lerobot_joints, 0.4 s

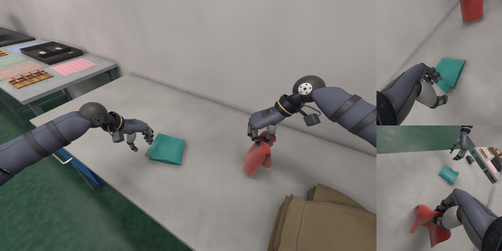R joints 76 56 -71 92 103 -78 -47, 528 -251 956, -3 -14 -99, 15 98 -14, 6, tips 14 28 125, 20 49 125, 3 49 126, -13 47 122, -28 49 110. L joints 63 52 -65 102 76 -58 -3, 556 178 907, 0 -1 -100, -67 74 -1, 42, tips 15 -18 124, 21 -75 126, 4 -75 126, -13 -76 122, -27 -78 109. Torso joints 669. Base. Head 0 42. Camera 134 0 1387, 74 0 -67, 0 -100 0
{"right_j1.pos": 75.9, "right_j2.pos": 55.7, "right_j3.pos": -71.1, "right_j4.pos": 92.2, "right_j5.pos": 103.4, "right_j6.pos": -77.5, "right_j7.pos": -47.3, "right_grip.pos": 6, "right_thumb_x.pos": 13.6, "right_thumb_y.pos": 28.2, "right_thumb_z.pos": 125.2, "right_index_x.pos": 20.1, "right_index_y.pos": 49.1, "right_index_z.pos": 125.2, "right_middle_x.pos": 2.8, "right_middle_y.pos": 48.5, "right_middle_z.pos": 126.4, "right_ring_x.pos": -12.8, "right_ring_y.pos": 47.2, "right_ring_z.pos": 121.6, "right_little_x.pos": -28.0, "right_little_y.pos": 49.1, "right_little_z.pos": 109.5, "left_j1.pos": 62.5, "left_j2.pos": 52.0, "left_j3.pos": -65.3, "left_j4.pos": 102.0, "left_j5.pos": 76.2, "left_j6.pos": -58.2, "left_j7.pos": -2.9, "left_grip.pos": 44, "left_thumb_x.pos": 15.2, "left_thumb_y.pos": -18.0, "left_thumb_z.pos": 124.4, "left_index_x.pos": 21.2, "left_index_y.pos": -75.2, "left_index_z.pos": 125.9, "left_middle_x.pos": 3.8, "left_middle_y.pos": -75.3, "left_middle_z.pos": 125.7, "left_ring_x.pos": -12.7, "left_ring_y.pos": -75.6, "left_ring_z.pos": 121.6, "left_little_x.pos": -27.2, "left_little_y.pos": -77.9, "left_little_z.pos": 109.4, "t1.pos": 668.9, "forward.pos": 0.0, "left.pos": 0.0, "turn_left.pos": 0.0, "pan.pos": 0.0, "tilt.pos": 41.9}

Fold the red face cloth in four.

{"right_j1.pos": 78.3, "right_j2.pos": 60.0, "right_j3.pos": -69.6, "right_j4.pos": 100.5, "right_j5.pos": 101.2, "right_j6.pos": -76.2, "right_j7.pos": -31.8, "right_grip.pos": 0, "right_thumb_x.pos": 16.8, "right_thumb_y.pos": 52.0, "right_thumb_z.pos": 118.1, "right_index_x.pos": 20.1, "right_index_y.pos": 39.3, "right_index_z.pos": 121.4, "right_middle_x.pos": 4.1, "right_middle_y.pos": 42.4, "right_middle_z.pos": 122.6, "right_ring_x.pos": -12.6, "right_ring_y.pos": 47.0, "right_ring_z.pos": 121.2, "right_little_x.pos": -27.8, "right_little_y.pos": 49.6, "right_little_z.pos": 109.5, "left_j1.pos": 62.5, "left_j2.pos": 52.0, "left_j3.pos": -65.3, "left_j4.pos": 101.9, "left_j5.pos": 76.2, "left_j6.pos": -58.2, "left_j7.pos": -3.0, "left_grip.pos": 44, "left_thumb_x.pos": 15.1, "left_thumb_y.pos": -18.1, "left_thumb_z.pos": 124.4, "left_index_x.pos": 21.2, "left_index_y.pos": -75.1, "left_index_z.pos": 125.9, "left_middle_x.pos": 3.9, "left_middle_y.pos": -75.3, "left_middle_z.pos": 125.7, "left_ring_x.pos": -13.1, "left_ring_y.pos": -75.4, "left_ring_z.pos": 121.5, "left_little_x.pos": -27.1, "left_little_y.pos": -78.1, "left_little_z.pos": 109.4, "t1.pos": 668.9, "forward.pos": 0.0, "left.pos": 0.0, "turn_left.pos": 0.0, "pan.pos": -0.1, "tilt.pos": 41.9}
